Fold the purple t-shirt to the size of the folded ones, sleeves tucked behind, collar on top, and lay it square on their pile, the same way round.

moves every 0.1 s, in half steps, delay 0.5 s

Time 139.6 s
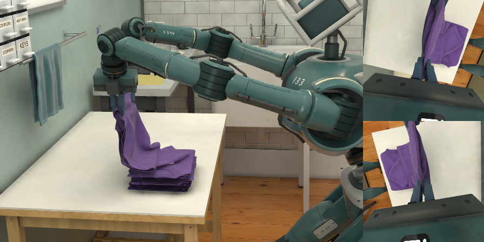C517 R461608652493595469400496509006e530573701 L456606619499595531600504491008e519572564

R504506507 L504504507499502498500
hold
hold
R500500500
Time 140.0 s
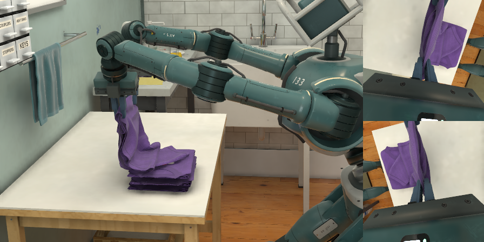C517 R462610655496595469401499510006e531574703 L457609622503595530599501489008e519573567

hold
L500500500
hold
hold
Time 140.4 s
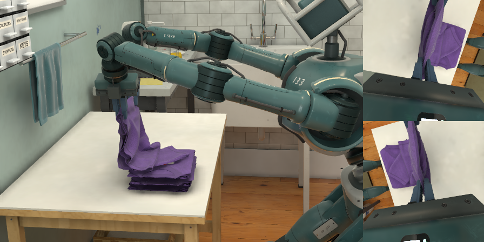C517 R463611656496595469401500511006e531575705 L458610623504595530599500488008e518574568

R503500501 L503500501501498502500
R507500501499500503500 L506502499
R511500499 L511500499502498503500
R513500499500500504500 L513500499502500503500
R513502499501500506500 L513502499501500506500
